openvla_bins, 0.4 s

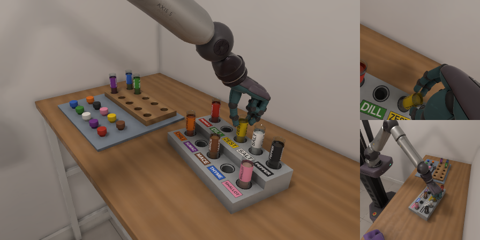R 164 0 668, -2 88 48, 93 -16 34, 27, tips 14 25 124, 24 67 125, 6 66 125, -10 43 56, -22 42 51. Base. Camera 435, 2 -88 -48

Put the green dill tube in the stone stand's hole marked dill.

128 125 127 128 128 128 118 128 126 128 128 131 128 128 132 128 128 127 133 128 127 131 128 128 128
